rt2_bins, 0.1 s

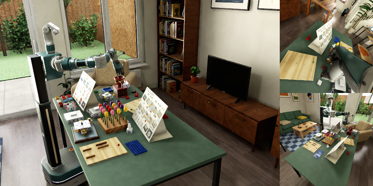R 534 -345 1084, 17 -4 -98, -28 -96 -1, 14, tips 18 26 106, 17 67 108, 7 43 74, -10 40 66, -21 39 59. Base. Camera -694 -2100 1787, 58 72 -38, 77 -64 -4

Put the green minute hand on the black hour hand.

0 128 120 125 126 127 114 217 128 128 128 128 128 128 128 128 128 128 128 128 128 128 128 128 128 128
